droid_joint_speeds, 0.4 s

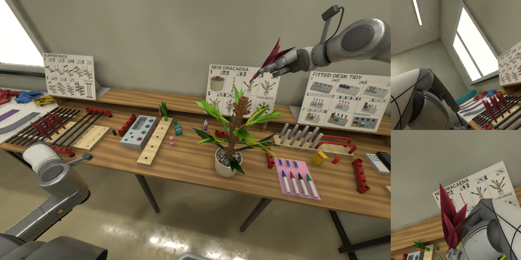R joints 88 69 -75 89 -66 39 -108, 691 -94 511, -4 87 -49, 94 -14 -32, 0, tips 17 40 134, 18 61 135, 7 49 68, -11 47 60. L joints -29 50 1 130 -38 -89 98, 353 637 261, 34 64 -68, -15 -68 -72, 14, tips 15 -29 134, 17 -72 135, 7 -47 80, -11 -44 71. Torso joints 750. Base. Camera 135 19 713, 71 16 -69, 22 -98 0

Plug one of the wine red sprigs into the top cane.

[-0.11, -0.03, 0.07, -0.05, 0.15, 0.06, -0.17, 1.00, 0.000, 0.000, 0.000, 0.000, 0.000, 0.000, 0.000, 0.000, 0.000, 0.000, 0.000, 0.000, 0.00, 0.00, 0.00, 0.00, 0.00, 0.00, 0.00, 0.86, 0.000, 0.000, 0.000, 0.000, 0.000, 0.000, 0.000, 0.000, 0.000, 0.000, 0.000, 0.000, 0.000, 0.000, 0.000, 0.000]
